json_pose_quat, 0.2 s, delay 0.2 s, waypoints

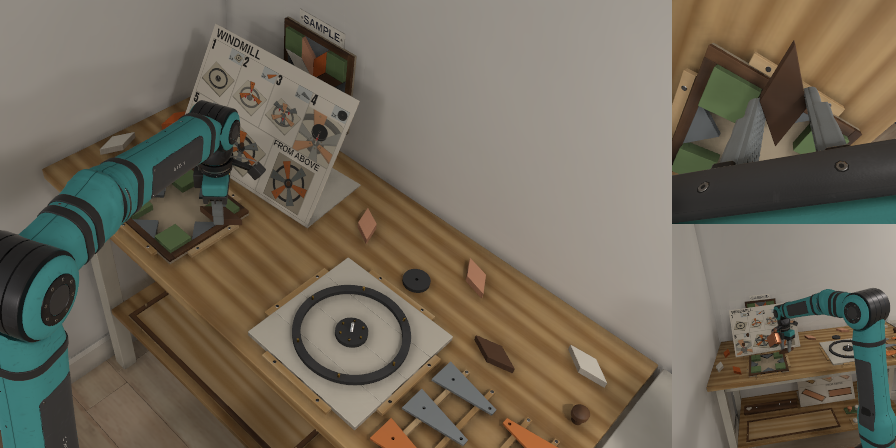R 585 356 74, 1 0 -100, -57 -82 0, 37. Camera 74 -638 1176, 45 54 -71, 81 -59 7
{"arm": {"position": [0.585, 0.356, 0.074], "rotation": [0.001, 0.955, -0.297, 0.004], "gripper": 0.037}}

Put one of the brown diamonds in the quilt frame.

{"arm": {"position": [0.570, 0.413, 0.066], "rotation": [-0.002, 0.955, -0.295, 0.000], "gripper": 0.031}}
